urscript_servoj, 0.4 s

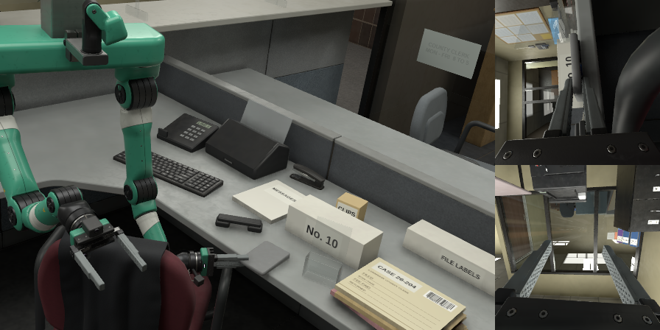R joints -10 42 90 -1 -51 7, 655 -88 366, 97 16 -16, -14 98 12, 80. L joints 9 3 47 70 69 43, 289 460 6, 34 94 2, -1 3 -100, 13. Torso joints 202. Base. Camera 1569 -453 1111, -74 51 -44, 51 85 12
servoj([-0.1714, 0.7271, 1.5717, -0.0094, -0.8884, 0.1294]) # right
rq_move(0) # right
servoj([0.1539, 0.0528, 0.8251, 1.2190, 1.2090, 0.7471]) # left
rq_move(214) # left
set_torso([0.202])
set_base([0.000, 0.000, 0.0000])

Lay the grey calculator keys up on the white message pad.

servoj([0.1546, -0.0761, 1.2119, 1.3235, 1.1319, 0.4800]) # left
rq_move(224) # left
set_base([0.000, 0.000, 0.0002])
